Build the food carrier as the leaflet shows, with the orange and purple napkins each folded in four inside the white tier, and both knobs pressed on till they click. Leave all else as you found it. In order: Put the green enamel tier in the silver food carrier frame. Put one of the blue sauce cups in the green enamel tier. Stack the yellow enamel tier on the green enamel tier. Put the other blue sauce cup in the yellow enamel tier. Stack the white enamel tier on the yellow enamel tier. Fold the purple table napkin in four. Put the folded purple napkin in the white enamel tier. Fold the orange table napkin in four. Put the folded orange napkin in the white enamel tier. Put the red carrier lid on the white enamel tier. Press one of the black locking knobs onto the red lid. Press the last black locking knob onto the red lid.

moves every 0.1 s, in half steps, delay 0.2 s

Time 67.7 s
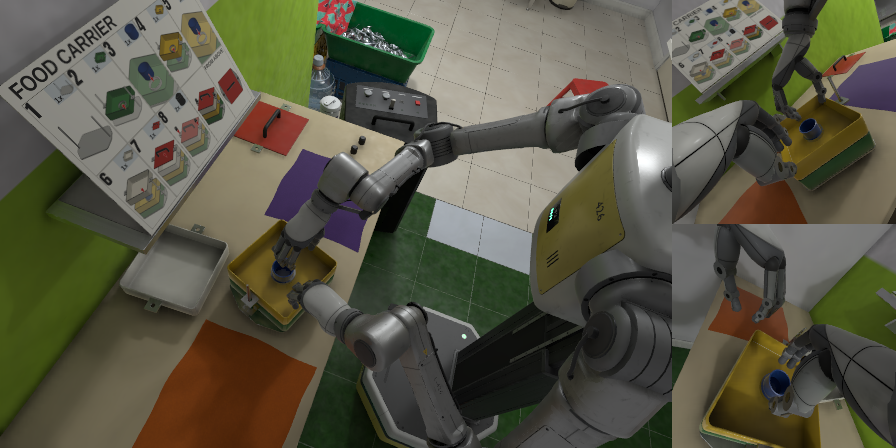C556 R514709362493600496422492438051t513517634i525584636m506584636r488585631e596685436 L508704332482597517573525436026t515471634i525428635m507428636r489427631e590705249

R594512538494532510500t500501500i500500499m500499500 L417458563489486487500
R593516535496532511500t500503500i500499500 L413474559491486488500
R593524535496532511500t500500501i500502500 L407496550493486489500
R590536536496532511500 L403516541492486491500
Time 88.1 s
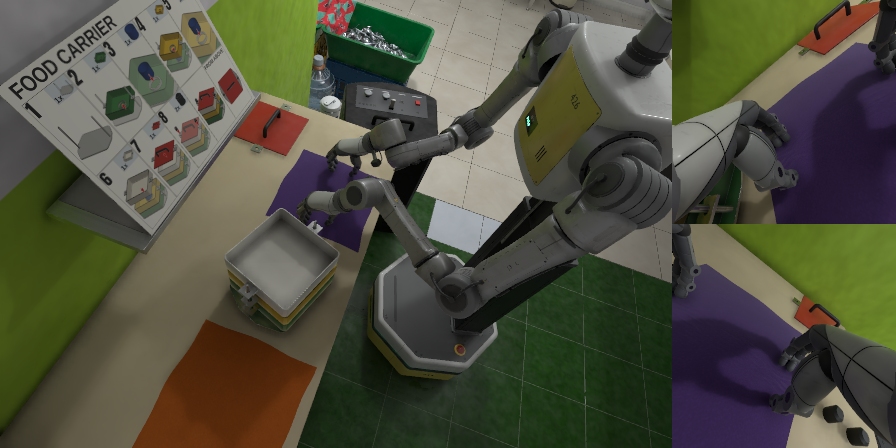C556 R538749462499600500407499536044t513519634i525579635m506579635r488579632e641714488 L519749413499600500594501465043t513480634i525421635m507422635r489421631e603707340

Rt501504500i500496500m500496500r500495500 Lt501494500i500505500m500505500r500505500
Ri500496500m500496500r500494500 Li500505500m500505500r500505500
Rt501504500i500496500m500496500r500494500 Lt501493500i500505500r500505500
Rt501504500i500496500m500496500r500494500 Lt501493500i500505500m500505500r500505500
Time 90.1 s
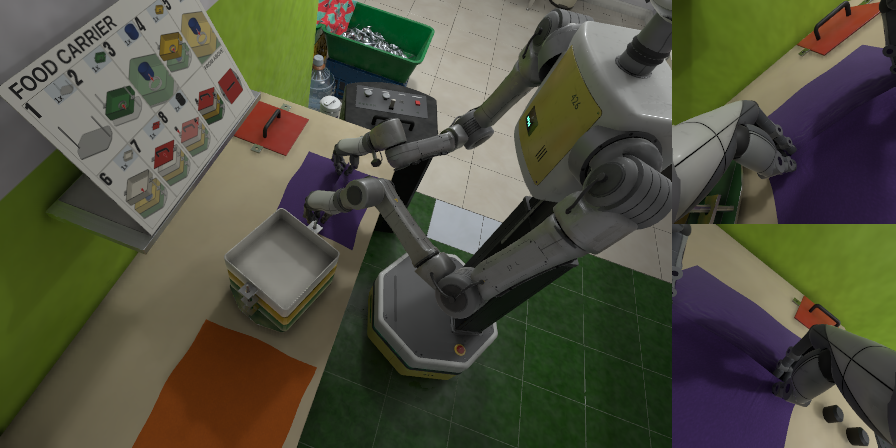C556 R538748462499600500407499536004t516535635i525556636m506554636r489551632e641714488 L519748413499600500594501465003t516465636i525445636m507446636r489448632e603707340

Rt502519494i497489496m500494497 Lt503478493
Rt502521493i498488495 Lt503478493
Rt502520493i498489496 Lt503478493
Rt502519494 Lt503478493
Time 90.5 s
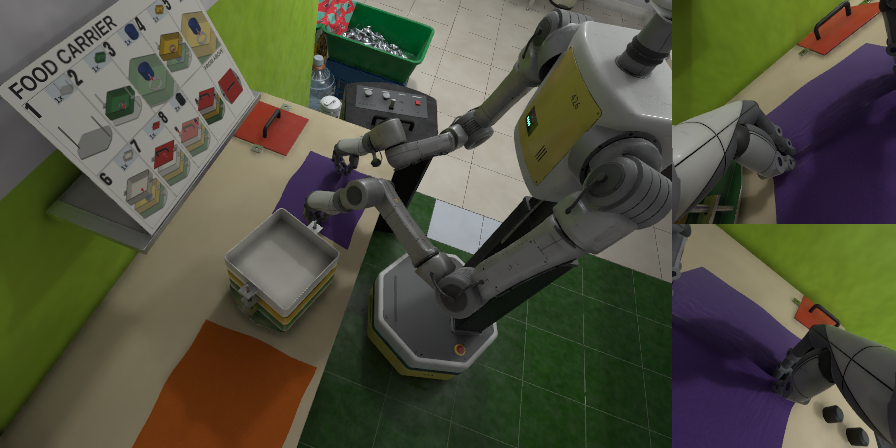C556 R538748462499600500407499536000t516537635i525553635m507553636r489551632e641714488 L519748413499600500594501465000t516463635i524448635m506447636r489448632e603707340

R502504501t502519494 L502506501t503478493
R502486501t502519494m499494497 L502496501t503478493
R502468504t502519494m499493497 L502482501t503478493
R502462501t502518494 L502470501t502478493
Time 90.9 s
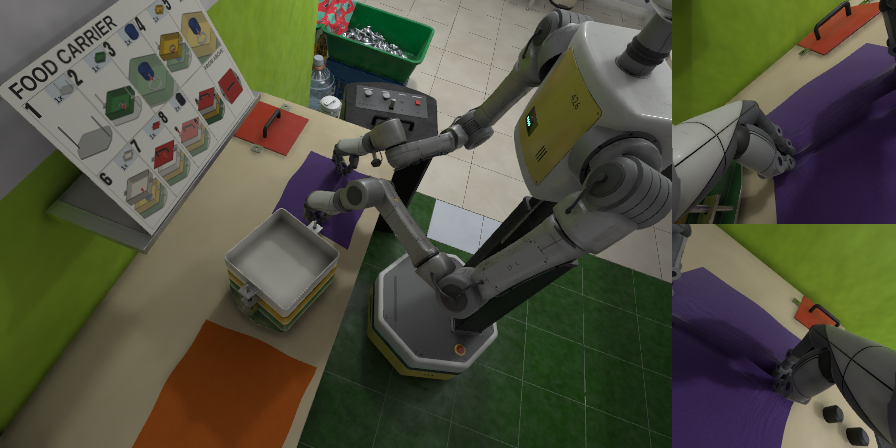C556 R538748462499600500407499536000t517539634i526552635m507553636r489551632e641714488 L519748413499600500594501465000t516463635i524448635m506447636r489448632e603707340

R504466500t502518494i497490496 L504464500t502478492
R504480500t502518494 L504470500t502478492
Rt502518494i496490496 L503480499t502478492
Rt502518494 L500490500t502479492
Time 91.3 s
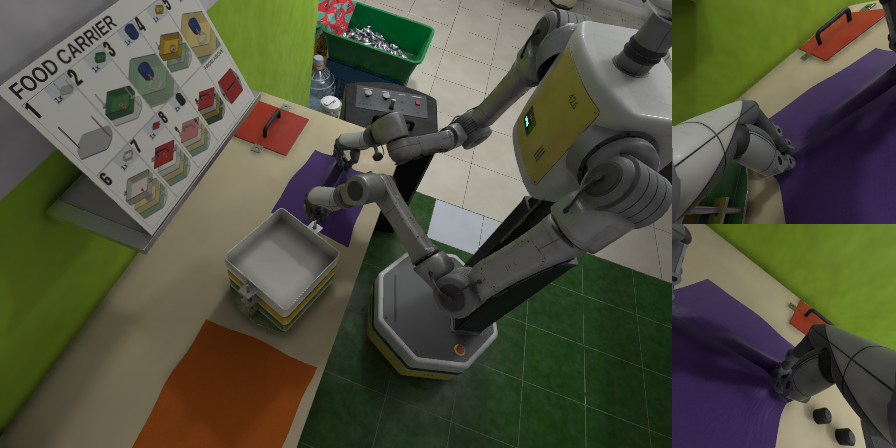C556 R538741462499600500407499536000t517540634i526552635m507553636r489551632e640714488 L519742413499600500594501465000t516462635i524448635m506447636r489448632e602706340

Rt502518494 Lt502479492
Rt502519494 Lt502478493
Rt502519494 Lt502478493
Rt502518493 Lt502478493
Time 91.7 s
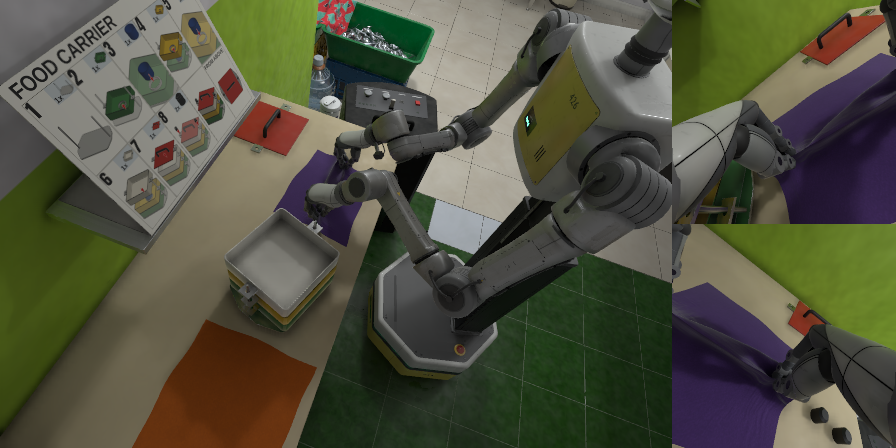C556 R538741462499600500407499536000t517540635i524552635m507553636r489551632e640714488 L519741414499600500594501465000t516463635i524449635m506447636r489448632e601706340

Rt502518493 Lt502479493
Rt502518493 Lt502479493
Rt502519493 Lt502479493
Rt502519493 Lt502479493
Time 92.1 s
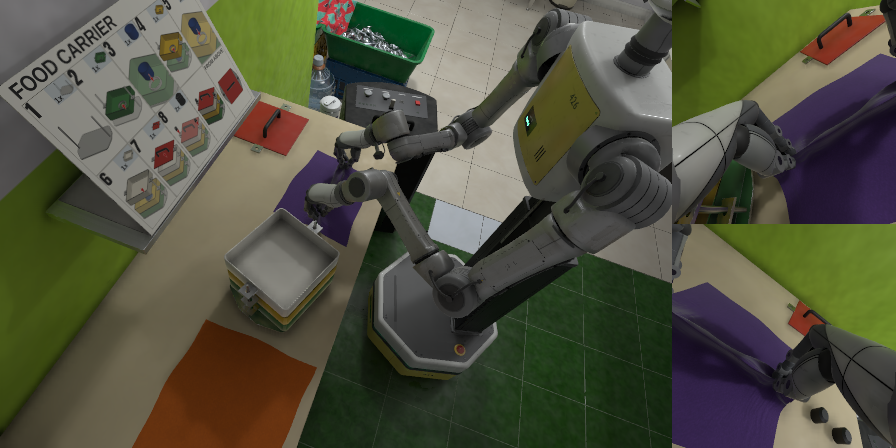C556 R538741462499600500407499536000t517540635i524552635m507553636r489551632e640714488 L519741414499600500594501465000t516462635i524448635m506447637r489448632e601706340

Rt502519493 Lt502479493
Rt502519493 Lt502479493
R502482501t502519493e489498507 L501482498t502479493
R502456501t502519493 L500458500t502479493
R499438502502500501500t502519493 L497438505500502500500t502479493
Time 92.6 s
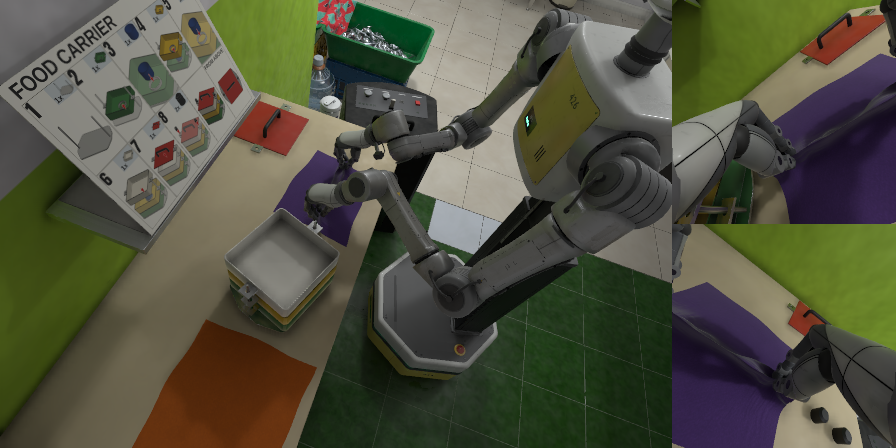C556 R538741462499600500407499536000t517540635i524552635m507553636r489551632e640713489 L519740413499600500594501465000t516462635i524448635m506447637r489448632e601706340

R496430507503502502500t502519493 L491430511501506503500t502479493
R494428515504504505500t502519493 L479428520503508506500t502479493e456476505
R491428520503506506500t502519493 L469428530505512507500t502479493
R486434529506508510500t502519493 L458432541507518508500t502479493
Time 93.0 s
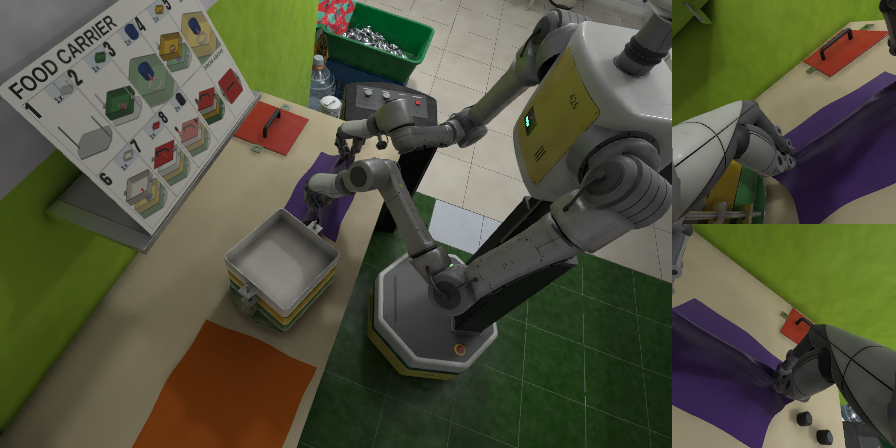C556 R537727464497600501407497537000t517540635i524552635m507553636r489551632e634713489 L517727415497600501593503462000t516462635i524448635m506447637r489448632e594703341

R483440534506510513500t502519493e470490515 L448440551507522511500t502479493
R481456537508512514500t502519493 L441454558510524515500t502479493
R476472542509512517500t502519493 L437470565512526516500t502479493
R473484542509512517500t502519493 L432484570513526517500t502479493
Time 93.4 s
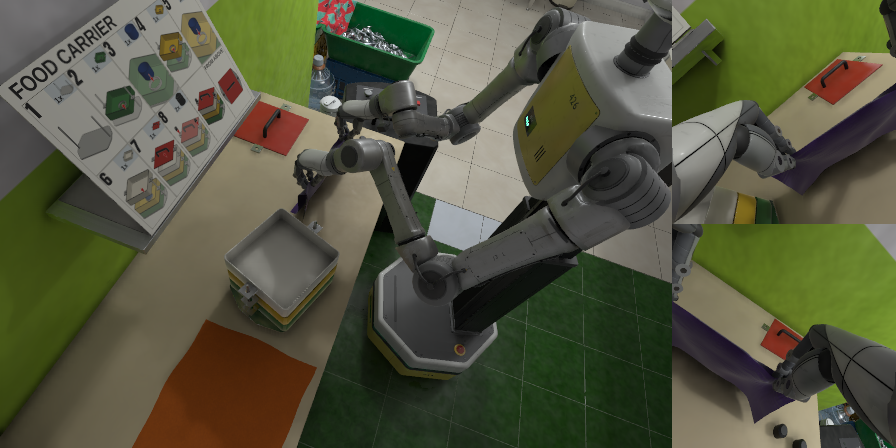C556 R533713471489599505410488543000t517540635i524552635m507553636r489551632e629711491 L506713426491599507586511450000t516462635i524448635m506447637r489448632e582695345

R473492542509514517500t502519493 L431492571513528517500t502479493e446452522
R475498539509512517500t502519493 L438498568512526516500t502479493e443446515
R479500532508510514500t502519493 L445498556511522513500t502479493
R484500523507508511500t502519493 L460500542510518510500t502479493
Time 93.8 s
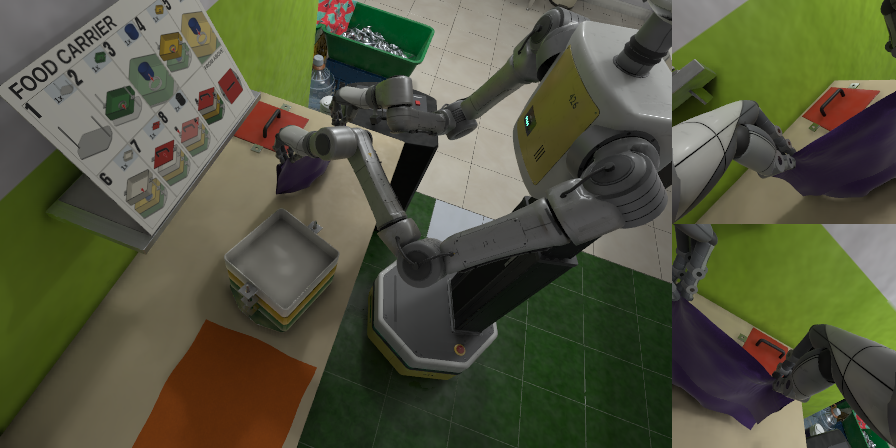C556 R526710481478597514417474550000t517540635i524552635m507553636r489551632e629710494 L491710442482597518572525435000t516462635i524448635m506447637r489448632e571685350

R491498516504506509500t502519493 L472498528508512509500t502479493
R498498508t502519493 L486500513503506506500t502479493
Rt502519493 L496500502t502479493
R501498498502500501500t502519493 L502500497502500501500t502479493
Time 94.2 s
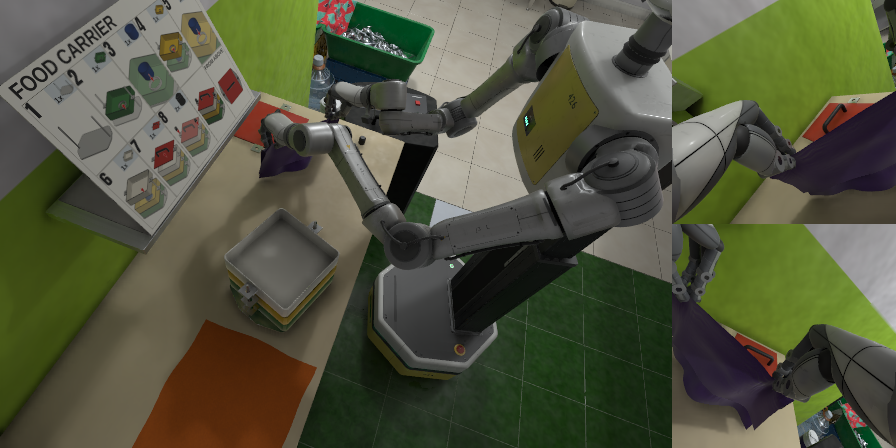C556 R522711486472594518422466553000t517540635i524552635m507553636r489551632e629710495 L482710451478594525562533429000t516462635i524448635m506447637r489448632e566680355

Rt502519493 Lt502479493
Rt502519493 Lt502479493
Rt502519493 Lt502479493
Rt502519493 Lt502479493
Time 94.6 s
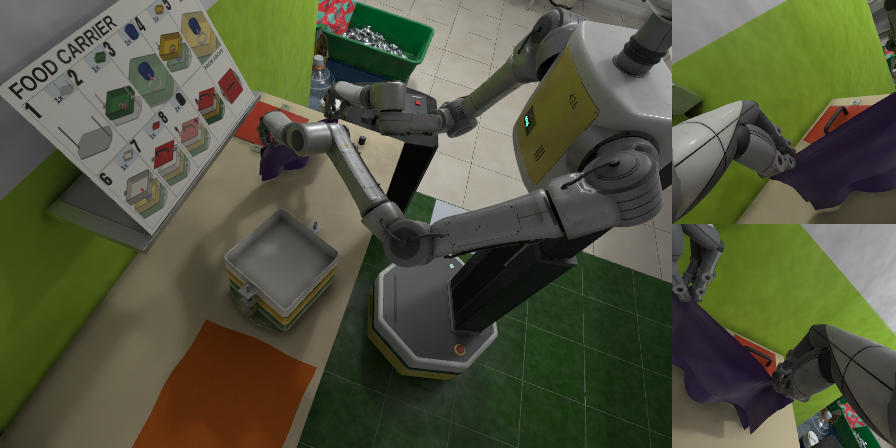C556 R522711486472594519422466553000t517540635i524552635m507553636r489551632e629710495 L482710451478594526561534429000t516462635i524448635m506447637r489448632e566680355

R509508492t502519493 L508510491t502479493
R522526478t502519493 L520528477t502479493
R532538465t502519493e531510486 L531538462t502479493
R539540456t502519493e535510483 L538538455t502479493
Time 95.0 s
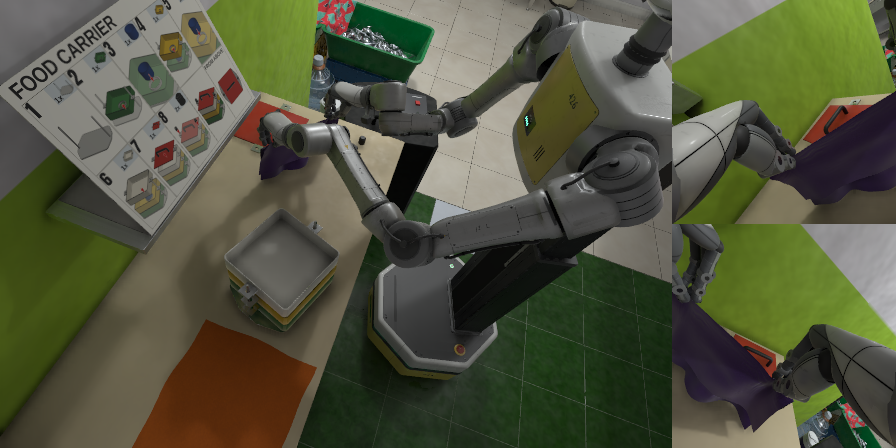C556 R523712485472594519422466553000t517540635i524552635m507553636r489551632e631711494 L483712450478594526561534429000t516462635i524448635m506447637r489448632e568682353

R544534451t502519493e536512477 L542536450t502479493
R546530448t502519493e535512472 L544532447t502479493
R547524446t502519493e532510472 L548526445t502479493
R548518445t502519493e521504491 L550520441t502479493
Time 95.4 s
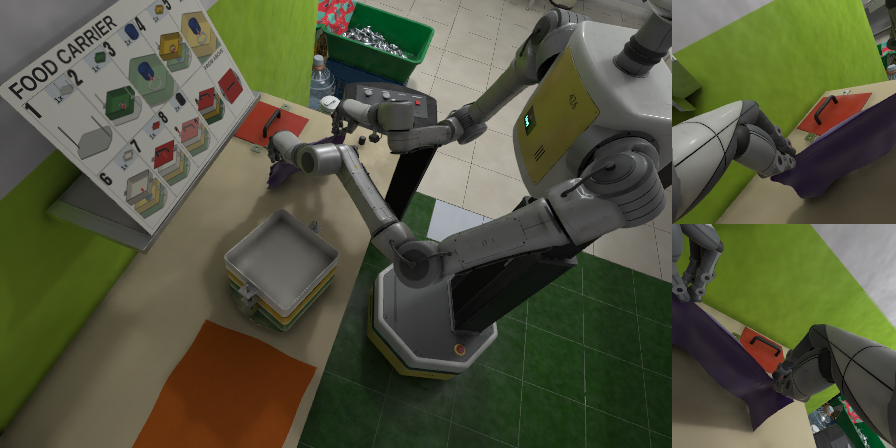C556 R532721475471594519423465553000t517540635i524553635m507552636r489551632e640713489 L491721441477594526561535429000t516462635i524448635m506447637r489448632e576690342

R551516444t502519493e515500502 L550518441t502479493
R550518446t502519493e520502489 L548518445t502479493
R549524447t502519493e526506478 L547522446t502479493
R545528450t502519493e513502494 L545528450t502479493
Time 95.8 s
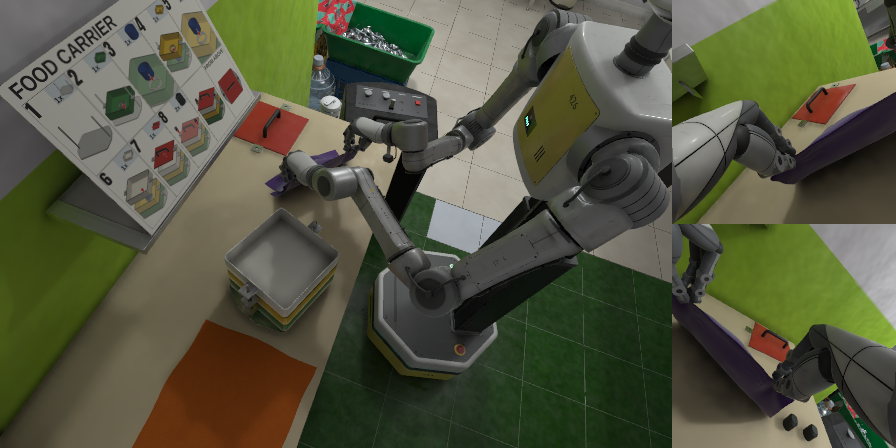C556 R542725463471594519423465553000t517540635i524552635m507552636r489551632e646714487 L501725428477594526561535429000t516462635i524448635m506447637r489448632e586695330

R540532454t502519493e504500505 L541532452t502479493
R536536461t502519493e512500495 L537536456t502479493
R535540463t502519493e521502484 L535540460t502479493
R533540466t502519493e522502482 L533540463t502479493
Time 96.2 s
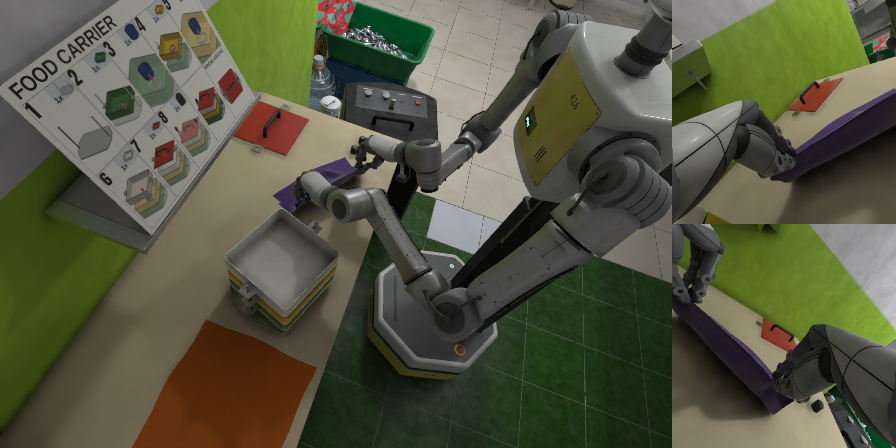C556 R551732452471594520423465553000t517540635i524552635m507552636r489551632e649715485 L511732417477594526561535429000t516462635i524448635m506447637r489448632e596698320

R530540469t502519493e518502485 L531540467t502479493
R528540472t502519493e517502487 L527540469t502479493
R522536478t502519493e513502489 L521536475t502479493
R516528484t502519493e509502492 L516530484t502479493
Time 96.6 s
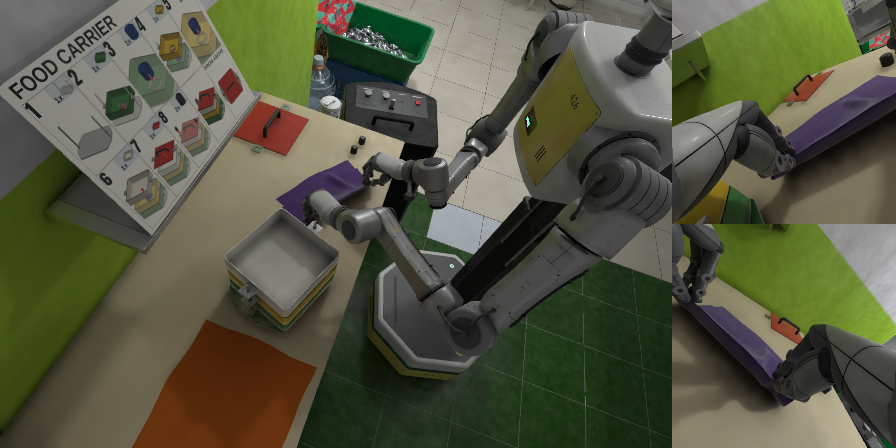C556 R558741444471594520423465553000t517540635i524553635m507552636r489551632e654715482 L517741410478594526561534429000t516462635i524448635m506447637r489448632e605700315

R511520493t502519493e505500496 L510518490t502479493
R505508499t502519493 L506508494t502479493
Rt502519493 Lt502479493
Rt502519493 Lt502479493
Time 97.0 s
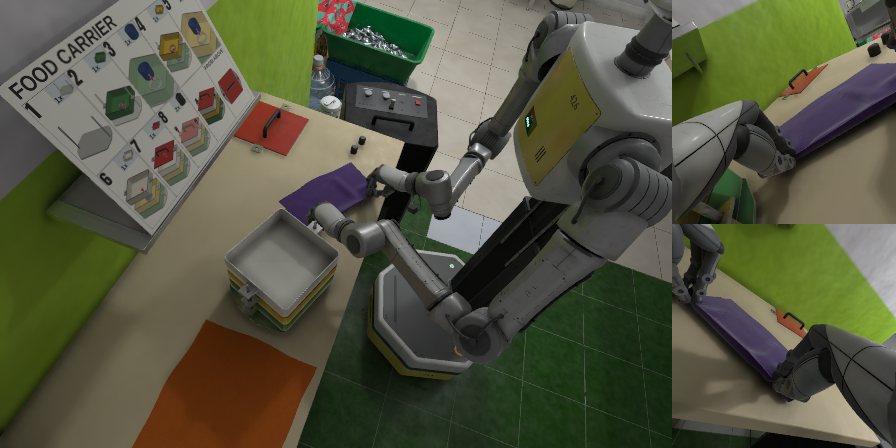C556 R561747441471594519423465553000t517540635i524553635m507552636r489551632e656715480 L520747406478594526561534429000t516462635i524448635m506447636r489448632e608701313

Rt502519493 Lt502479493
Rt502516494i498491496m499495497r500502500 Lt502481494i498508497m500506497r500499500
Rt500508497i500500499m500503499r500508500 Lt501490496i500499499m500498498r499493500
Rt499497499i501512501m500512500r500512500 Lt500500498i501487501m500488499r500488500
Rt499494500i501516501m500515500r500514500 L502498501t499504499i500489500m500486500r500484501
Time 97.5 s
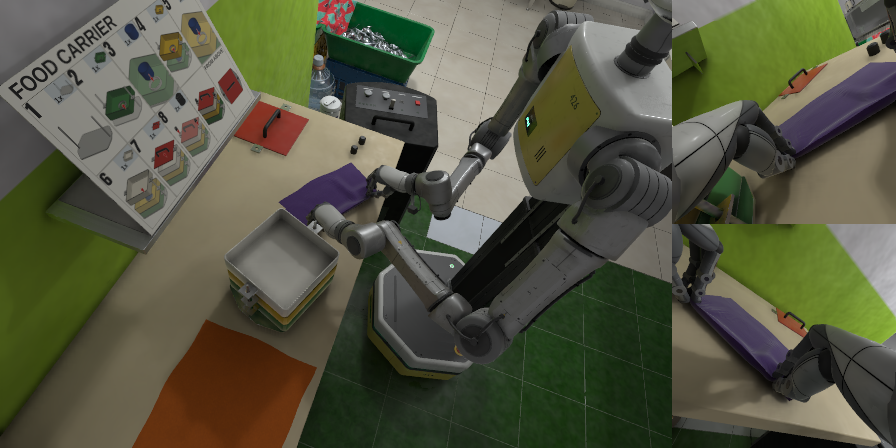C556 R561747441472594519422466553000t517539635i525552635m506552636r489552632e656715480 L520747406478594526561534429000t516462635i524448635m507447636r489448632e608701313

Rt499492500i500516499m500513500 Lt499507500i500484499m500488500r500490500
Rt499495501i500508499m500506500r500506500 Lt499505501i500491500m500495500
hold
Ri500499500 Li500500501
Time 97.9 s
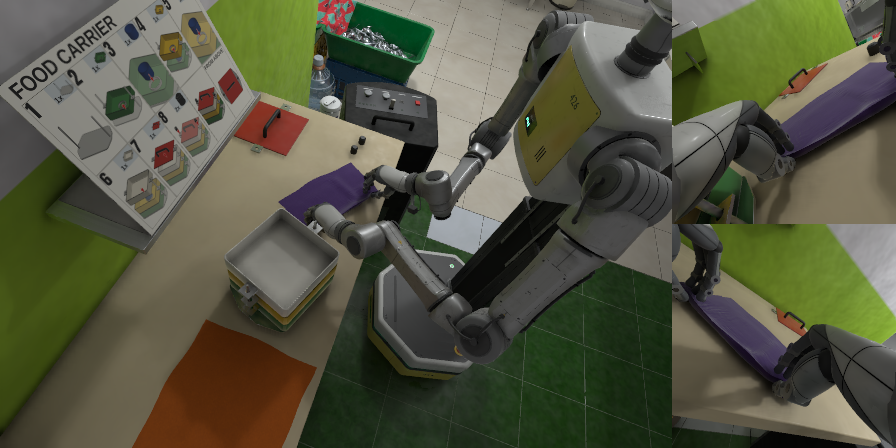C556 R561747441472594519422466553019t516533634i525569635m506568635r488567632e656715481 L520747406478594526561534429018t516466634i525432635m507432635r489432632e608701313

R502486501t500497500i500503500m500503500r500504500 L502484501t500503500i500498500m500497500r500496500
R502462501t499493499i500506500m500507500r500507500 L502462501t499506500i500494500m500494500r500493500
R496452502499492497500t498490499i500510500m500510500r500510500 L505450503501494498500t498509500i500491500m500491500r500490500
R487456506499480495500t498489500i500511501m500511500r500511500 L509454508500484496500t498511500i500489500m500489500r500489500
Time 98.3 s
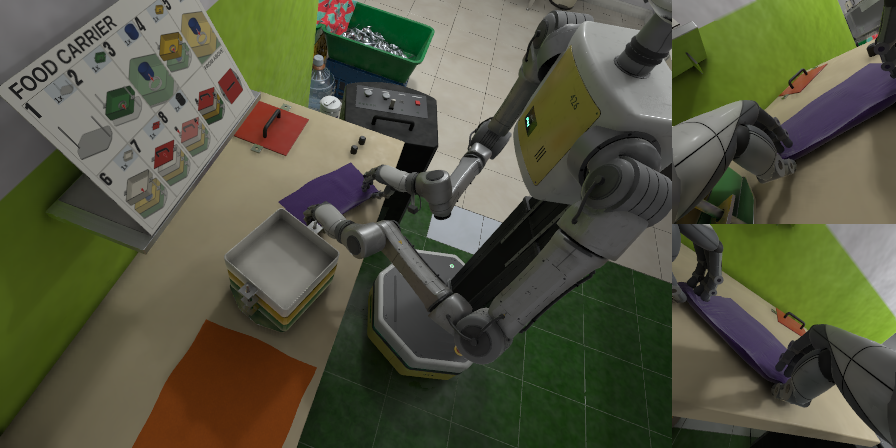C556 R561745441472594519422466553022t515532635i525570635m506570635r488570632e656715480 L520744406478594526561534429021t515468634i525431636m507430635r489430631e607700312

R483468509499470495500t499491500i500509500m500509500r500509500e477494549 L510470510501476494500t498510500i500491500m500491500r500491500
R480482511497466494500m500505500e474490561 L511484513502472492500m500494500
R477492512498464492500e473486563 L514494512502472492500
R476496509498464492500e473484563 L513496510501472494500
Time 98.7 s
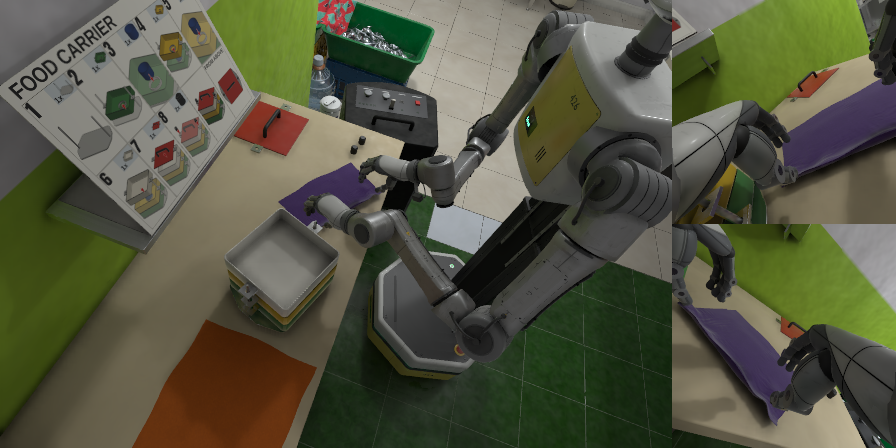C556 R557736442473595514413469539046t513520634i525582635m506582635r488582632e652714489 L522736407478594524571533438045t513480635i525418636m507418635r489418632e613706320

R477496508498464492500e470480564 L513496510501470494500
R477494508496464491500e467476566 L513496510502470492500
R476494509496464491500 L513496510502472492500e523516552
R476494509498464492500 L512496511502472492500e510510538
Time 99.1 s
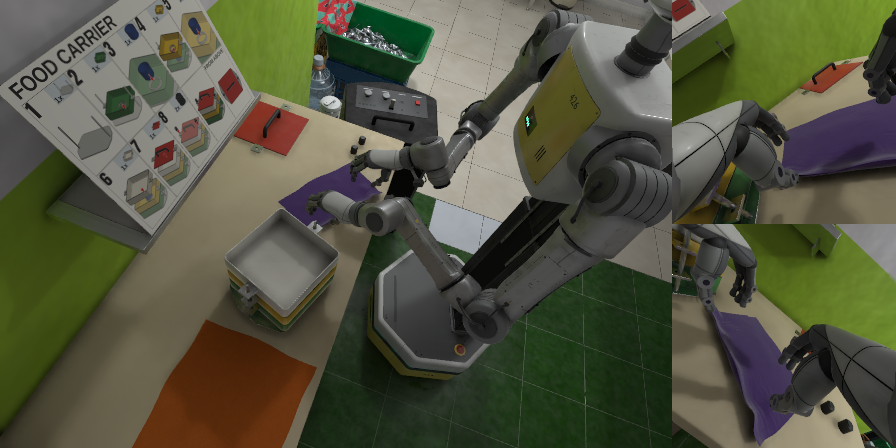C556 R552736443477597505404476514049t513518634i525583635m506583635r488584632e645710503 L524736409479595521585529456049t513482635i525417636m507417635r489417632e622712333

R474496508495464493500 L512496511502472492500e504506530
R475496507495464493500 L513496510502472492500e498504527
R475498504498464492500 L514498512502472492500e497502526
R473502503498464492500 L516502516501472494500e494502527
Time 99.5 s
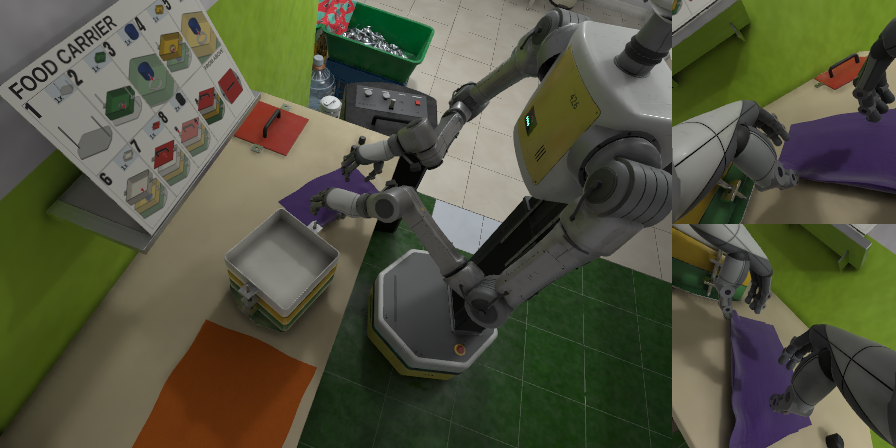C556 R546735445483599497402483487049t513518634i525583635m506583635r488584632e636702517 L526735412481596519594524477049t513482635i525417636m507417635r489417632e624713340

R470504499496464491500 L517506519501472494500e493500528
R470506496496464491500 L519506520502472492500e490500529
R469506494496464491500 L519506520503472490500e488498530
R469506494496464491500 L517506519502472492500e483498529
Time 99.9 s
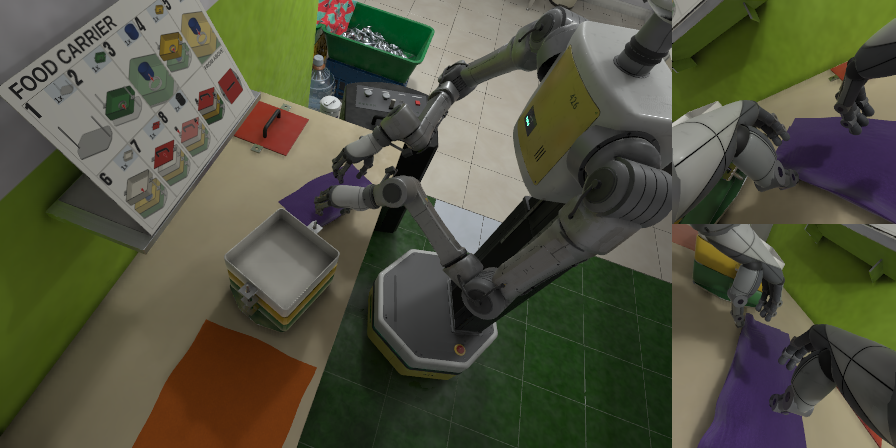C556 R539737445492599491410489457049t513518634i525583635m506583635r488584632e623692528 L530736416483597516598518501049t513482635i525417636m507417635r489417632e623714346

R469508494498464492500 L517506519501472491500e481496528
R468508495498464492500 L519508520502472492500e480496530
R468506495496464491500 L519508520502472492500e480496530
R468506495496464491500 L520506518502472492500e480494530
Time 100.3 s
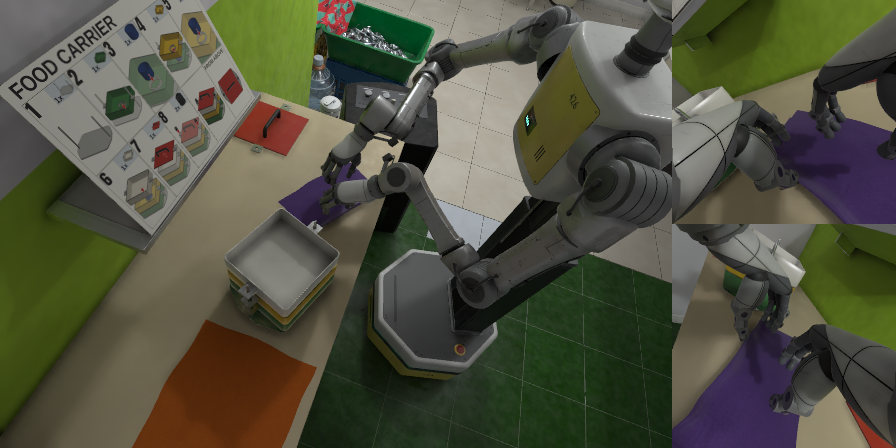C556 R534738444500599489423493437049t513518634i525583635m506583635r488584632e607678533 L533738420485598515597512521049t513482635i525417636m507417635r489417632e620713352

R471506495498466492500 L518506517502474492500e486494533
R473506494498470492500 L514504515502478492500
R480502495500476493500 L512504511501482494500
R488500497500484496500 L509502508500488496500e492496518
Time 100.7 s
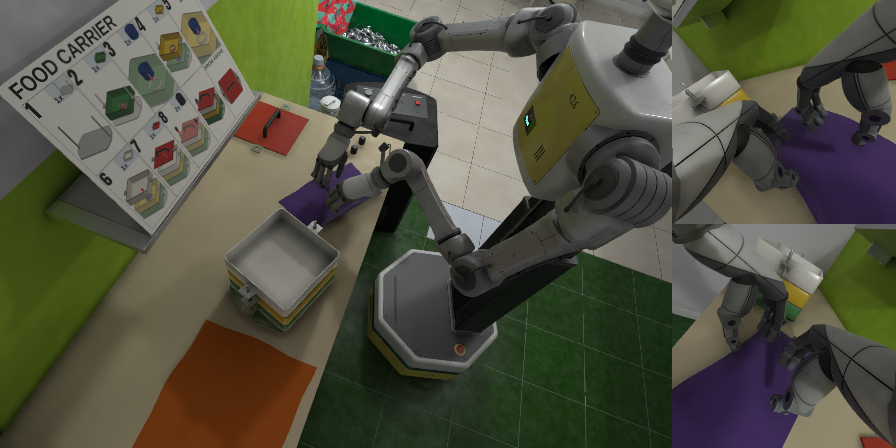C556 R526740443511599488444496417049t513518634i525583635m506583635r488584632e590663531 L537740425488598514591505542049t513482635i525417636m507417635r489417632e618712360

R495498497499492497500 L507500504501494498500e486496504
hold
R502498497
hold
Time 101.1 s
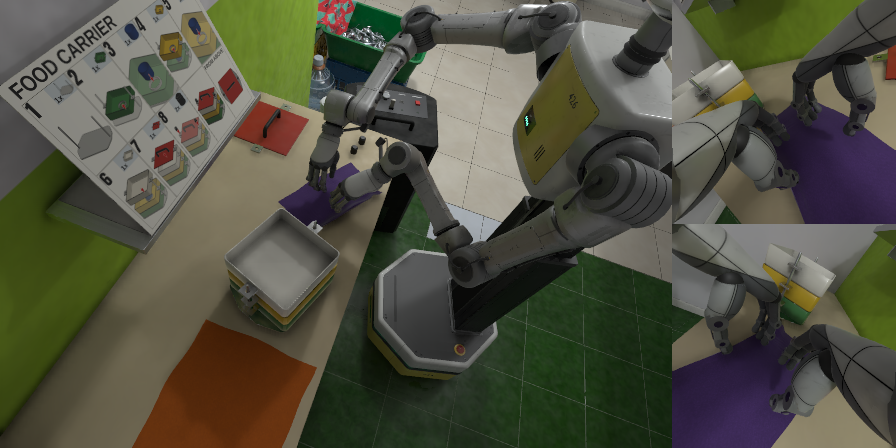C556 R524741443514598488451497413049t513518634i525583635m506583635r488584632e585660529 L539740426489598514588503548049t513482635i525417636m507417635r489417632e618712362

hold
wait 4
R510508490502504501500 L506508490500504500500
R517518487501508503500 L511518481500508500500
R516526488501508503500 L510526483
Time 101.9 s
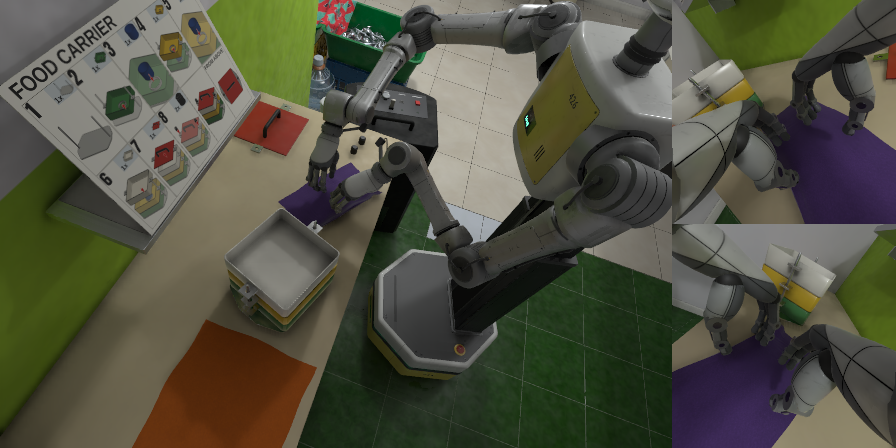C556 R524741442514598489450497413049t513518634i525583635m506583635r488584632e585661529 L539741426489598514588503547049t513482635i525417636m507417635r489417632e618712361

R508528493 L505530491502504501500
R504528498 L502526497
R501520498500500500500 L501520498
R501510498 L501512498t500500499
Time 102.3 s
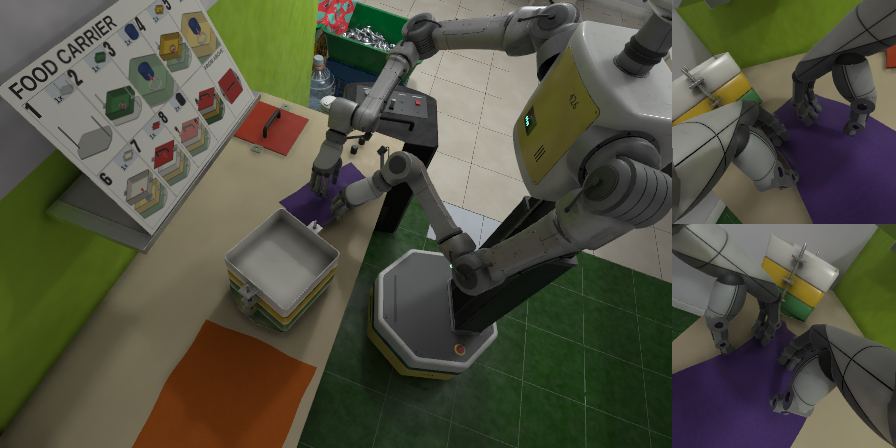C556 R527747440513599489447497415049t513518634i525583635m506583635r488584632e588666528 L540747423490598514590503543049t513482635i525417636m507417635r489417632e620713357

R503506499
hold
L501506498m499500501r501499500
R503506499
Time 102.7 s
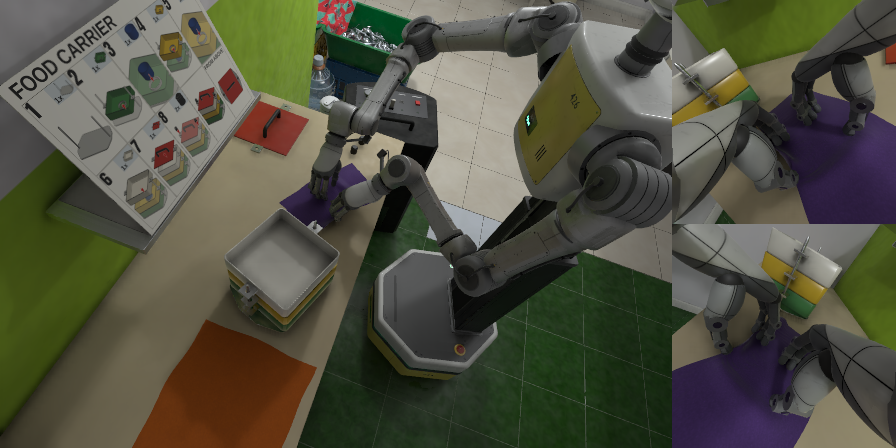C556 R527748440513599489447497416049t513518634i525583635m507583635r488584632e588666527 L540748423489598514590504543049t513482634i525417636m507417635r488417631e620713357

Rt500501501m500501501 Lr501498500
Rt500502500i500499500m500499500r500498500 L503506499500498500500t500499501i500503500m499501501r500501500
Rt501505500i500496500m500496500r500494500 Lt501496501i500506500m499504501r500505500
Rm500495500
Ri500496500r500494500 Lt501495500i500506500m499505500r500505500
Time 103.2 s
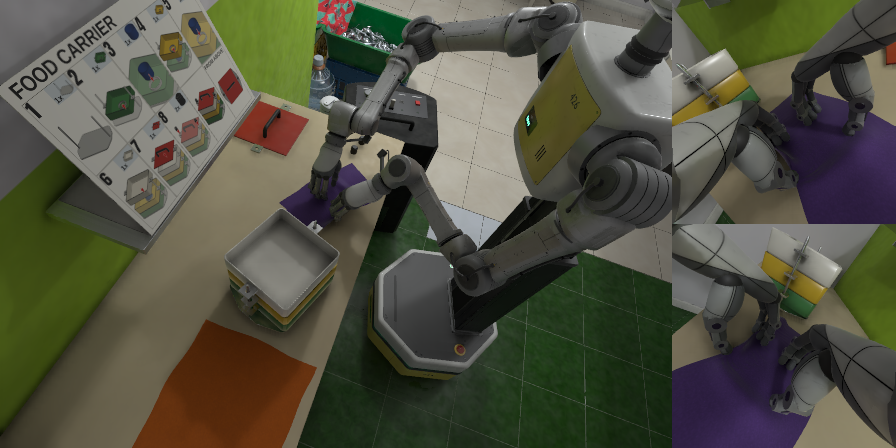C556 R527748440513599489447497416047t513519634i525582635m507582635r488581632e588666527 L540748424488598514590505544046t513481634i525420636m507417635r489418631e620713357

Rt501504500i500496500m500496500r500494500 L502506497t501495500i500506500m499505500r500505500
Ri500496500m500496500r500494500 Lt501495500i500506500m500505500r500505500
Rt501504500i500496500m499496500r500494500 Lt501495500i500506500m500505500r500505500
Ri500496500m499496500r500494500 Lt501495500i500506500m500505500r500505500
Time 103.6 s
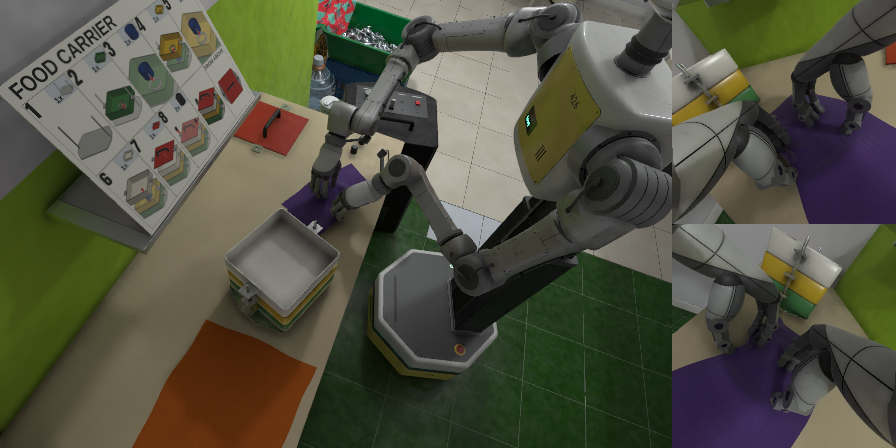C556 R527748440513599489447497415039t514522634i525577635m507578635r488574632e588666527 L540748424488598514590505544036t514477634i525428636m507421635r489426631e620713357

Rt501504500i500496500m499496500r500494500 Lt501494500i500506500m499505500r500505500
Rt501504500i500496500m500496500r500494500 Lt501494500i500507500m499505500r500505500
Rt501504500i500496500m500496500r500494499 Lt501494500i500507500m499505500r500505500
Rt501504500i500496500m500496500r500493499 Lt501494500i500507499m499505500r500505500
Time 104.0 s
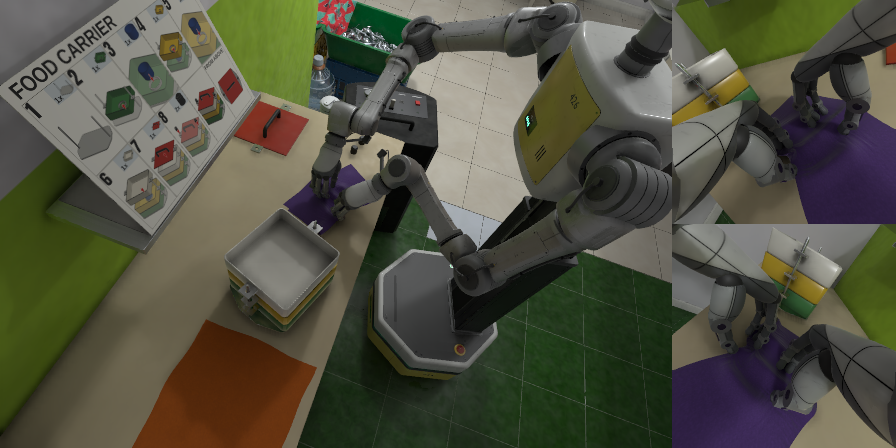C556 R527748440512599488447497415031t514525634i525571635m507574635r489567632e588666527 L540748424488598514590505544023t515470635i525436636m507426635r488433631e620713357

Rt501504500i500496500m500496500r500494499 Lt501494500i500508499m500505500r500505500
Rt501505500i500496500r500495500 Lt501493499i500507499m500505500r500505500
Rt501505500i500496500m499495500r500496500 Lt501493499i500506499m500505500r500505500
Rt501505500i500496500r500496500 Lt501493499i499507499m499500500r500505500
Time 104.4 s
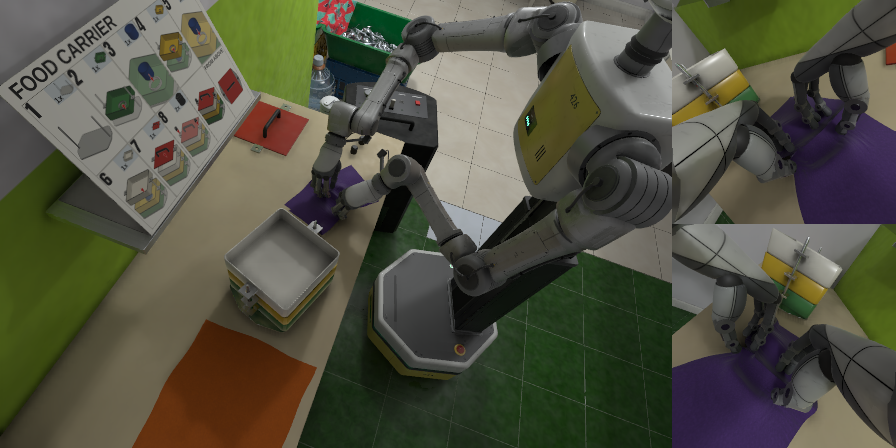C556 R527748440512599488447497415026t515528634i525567635m507573635r489560631e588666527 L540748424488598514590505544015t516467635i526442636m507429635r488438631e620713357

Rt501505500i500496500m499500500r500495500 Lt501493500r500505500
Rt501505500i500496500r500495500 Lt501494498i498504498m499503499r500502500
Rt501505500i500496500r500495500 Lt501487496i498508497m499506499r500502500
Rt501505500i500495500 Lt502481493i497510496m499508498
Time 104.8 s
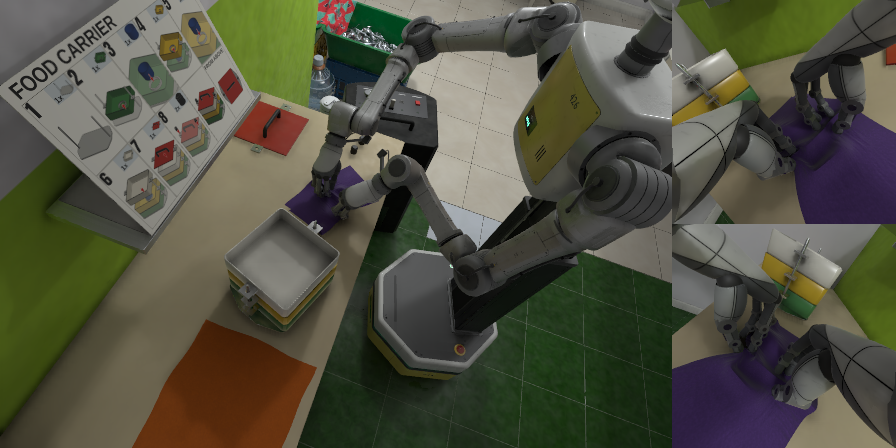C556 R527748440512599488447496415018t516533634i525562635m507572635r489554631e588666527 L540748424488598514590505544011t516464635i525445636m507429635r488444631e620713357

Rt501505500i500495500m500501500 Lt502481494i498508497m500508499
Rt501506500i500495500 Lt502482494
Rt501506500i499494500 Lt502482494
Rt501504500i499494499m500501501 Lt502482494i498510496m499505498r500501500
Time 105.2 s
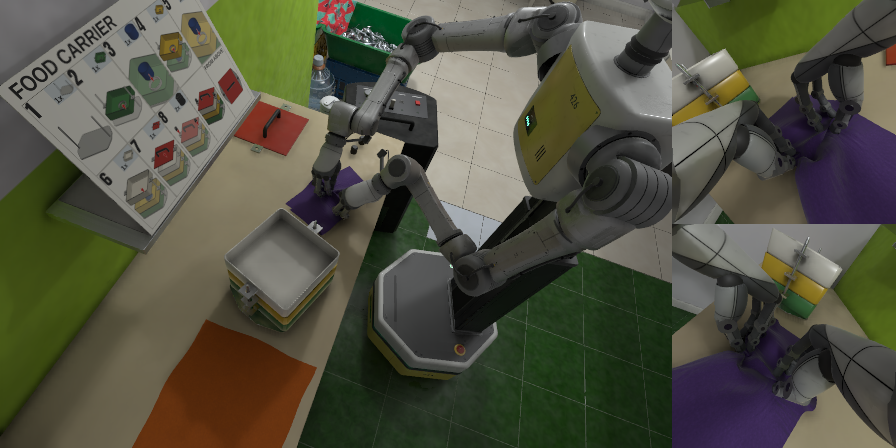C556 R527748440512599488447497415012t516537635i526557636m507572635r489552632e588666527 L540748424488598514590505544004t517461634i524447635m507434635r488445631e620713357

Rt501506498i499496498m500499500r500507500 Lt502482494
Rt501513496i498492497m500496500r500506500 Lt502483494
Rt502519494i497489496m499494499 Lt502483494
Rt502521493 Lt502483494
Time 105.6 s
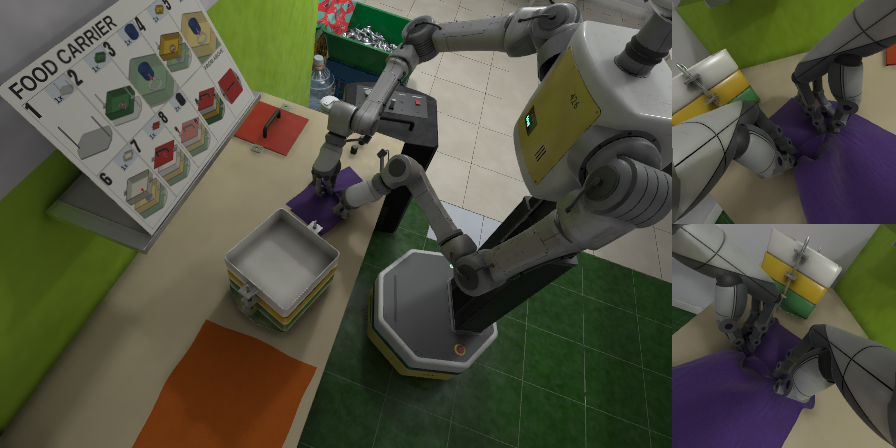C556 R527748440513599488447497415009t516538635i525554636m507572635r489556631e588666527 L540748424488598514590505544003t517460634i526447636m507435635r488446631e620713357

Rt502520493i497490496 Lt502483494
Rt502519493m500497499r500499500 Lt502483494m500504499
R502502501t502519493i497488495 L504504498t502483494
R503486502t502518494 L504486498t502483494e491498499
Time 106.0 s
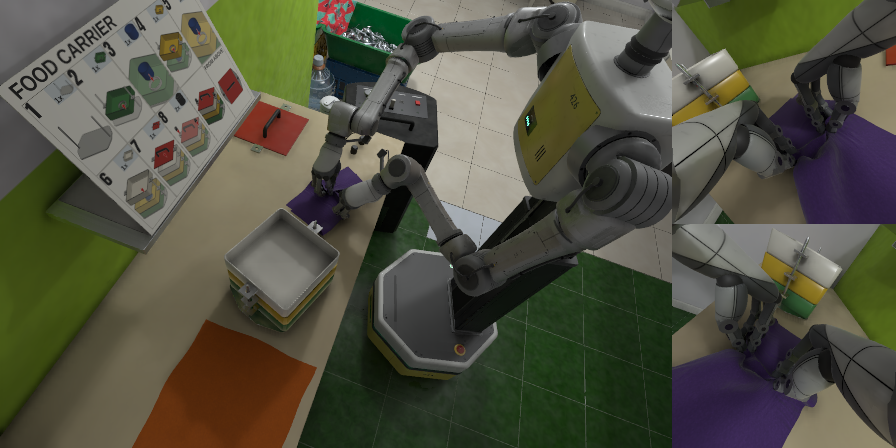C556 R527748440513598488447497416004t517542634i525556636m506568634r489557631e588666527 L540748424488598514590505544003t517459634i526447636m507435634r488446631e620713357

R502468504t502517494 L503468499t502483494r500501500
R501460503t501516494 L502462501t501484494i496511495m500503499
R503466499t501516494m500499500 L504466500t501484494
R504480498t501516494 L504480500t501484494
